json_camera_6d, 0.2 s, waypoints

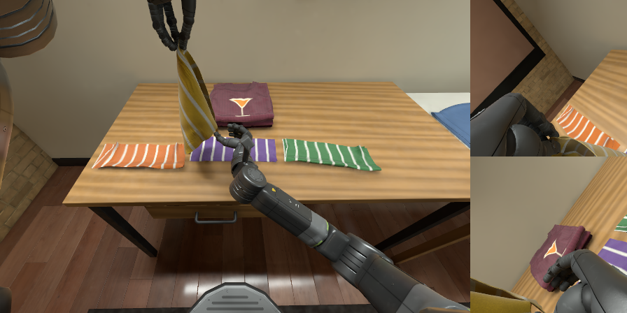R -34 -80 611, -71 -46 54, 71 -44 55, 43, tips 15 18 124, 21 75 126, 4 77 125, -12 77 122, -28 79 109. L -127 -259 430, -14 62 77, 94 34 -9, 0, tips 16 -37 126, 21 -52 126, 1 -50 127, -12 -47 122, -28 -49 109. Base. Head 0 46. Camera 1377, 0 -66 -75
{"right": {"position": [-0.034, -0.080, 0.611], "rotation": [0.016, -0.769, -0.639, 0.707, -0.443, 0.551], "gripper": 0.043, "thumb": [0.015, 0.018, 0.124], "index": [0.021, 0.075, 0.126], "middle": [0.004, 0.077, 0.125], "ring": [-0.012, 0.077, 0.122], "little": [-0.028, 0.079, 0.109]}, "left": {"position": [-0.127, -0.259, 0.430], "rotation": [0.317, -0.709, 0.630, 0.937, 0.335, -0.094], "gripper": 0.000, "thumb": [0.016, -0.037, 0.126], "index": [0.021, -0.052, 0.126], "middle": [0.001, -0.050, 0.127], "ring": [-0.012, -0.047, 0.122], "little": [-0.028, -0.049, 0.109]}, "base": [0.000, 0.000, 0.000], "head": [0.000, 0.799]}

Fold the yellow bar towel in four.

{"right": {"position": [-0.049, -0.093, 0.621], "rotation": [0.016, -0.770, -0.638, 0.707, -0.442, 0.552], "gripper": 0.044, "thumb": [0.015, 0.017, 0.124], "index": [0.021, 0.076, 0.126], "middle": [0.004, 0.077, 0.125], "ring": [-0.012, 0.077, 0.122], "little": [-0.028, 0.079, 0.109]}, "left": {"position": [-0.128, -0.259, 0.429], "rotation": [0.316, -0.709, 0.630, 0.938, 0.335, -0.094], "gripper": 0.000, "thumb": [0.019, -0.072, 0.110], "index": [0.019, -0.034, 0.118], "middle": [0.005, -0.039, 0.121], "ring": [-0.012, -0.047, 0.122], "little": [-0.027, -0.049, 0.109]}, "base": [0.000, 0.000, 0.000], "head": [0.000, 0.799]}
